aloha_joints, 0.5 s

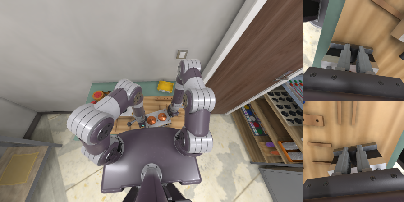R joints 3 49 30 114 0 -12 -106, 320 -203 78, 0 0 -100, -97 -23 0, 19. L joints -35 21 72 89 11 -2 -53, 260 53 83, 0 0 -100, 97 23 0, 19. Torso joints 900. Base. Camera 9 -6 908, 49 -4 -87, -8 -100 0
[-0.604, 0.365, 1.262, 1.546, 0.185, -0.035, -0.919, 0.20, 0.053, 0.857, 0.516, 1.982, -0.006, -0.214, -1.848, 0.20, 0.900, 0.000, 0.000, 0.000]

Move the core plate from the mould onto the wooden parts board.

[-0.609, 0.317, 0.973, 1.879, 0.253, -0.030, -0.982, 0.00, 0.053, 0.656, 0.492, 2.117, -0.006, -0.126, -1.849, 0.00, 0.912, 0.000, 0.000, 0.000]
